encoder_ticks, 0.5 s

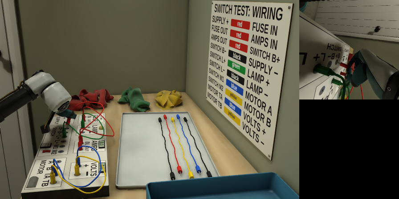R joints 6 20 112 72 -79 -119, 471 -150 72, 72 33 -62, -42 91 0, 0, tips 18 37 106, 19 52 107, 7 45 62, -10 43 56, -22 42 51. Torso joints 348. Base. Camera 136 -1240 503, 50 80 -31, 85 -53 0
2118,2276,3319,2869,1146,696,0,18,37,106,19,52,107,7,45,62,-10,43,56,-22,42,51,348,0,0,2048

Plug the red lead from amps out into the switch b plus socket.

2067,2332,3352,2932,1220,663,0,19,48,100,22,41,100,7,45,62,-11,43,56,-21,42,51,348,0,0,2048
